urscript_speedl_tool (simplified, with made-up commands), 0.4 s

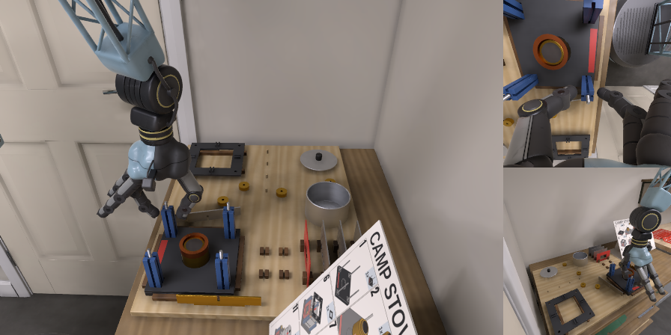R -188 530 598, -4 100 0, -100 -4 6, 36, tips 0 -30 176, 30 123 159, 0 29 178, -30 124 158. Base. Camera 634, -1 58 81, 100 2 0

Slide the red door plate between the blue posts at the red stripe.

speedl(in_tool([0.000, 0.003, -0.073, 0.00, 0.00, 0.00]), a=5)
rq_move(196)
set_thumb([0.000, 0.000, 0.000])
set_index([0.000, 0.003, -0.003])
set_middle([0.000, 0.000, 0.000])
set_ring([0.000, -0.003, 0.000])
set_base([0.000, 0.000, 0.000])
